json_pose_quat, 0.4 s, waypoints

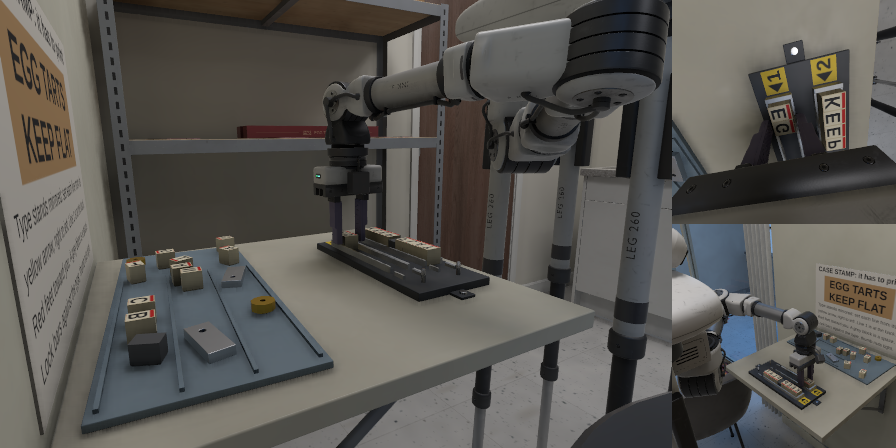R 578 -79 37, 0 0 -100, -100 0 0, 35. Base. Camera 913 515 194, -45 -87 -20, -88 47 -2
{"arm": {"position": [0.578, -0.079, 0.037], "rotation": [0.002, -0.707, 0.707, 0.001], "gripper": 0.035}, "base": [0.000, 0.000, 0.000]}

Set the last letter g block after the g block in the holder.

{"arm": {"position": [0.578, -0.080, 0.055], "rotation": [0.001, -0.706, 0.708, -0.001], "gripper": 0.040}}
